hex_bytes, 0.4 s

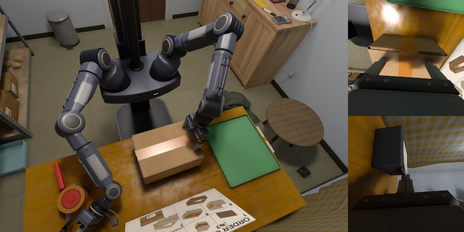R -317 838 -46, -55 10 -83, -5 -99 -9, 0. L 127 780 370, -21 97 -8, 37 0 -93, 110. Base. Camera 918, 6 85 52, 100 -7 0

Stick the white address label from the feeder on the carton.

6ECA326F08068127FCFFF8017FF806800800800009800800800
